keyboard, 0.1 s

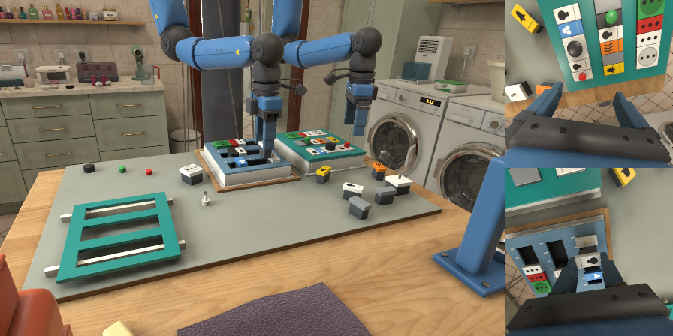R 36 278 776, 0 100 0, 35 0 -94, 43. L 296 263 885, 0 100 0, 3 0 100, 94. Base. Camera 386, 1 41 91, 100 -2 0

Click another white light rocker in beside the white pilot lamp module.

R> f4 x12
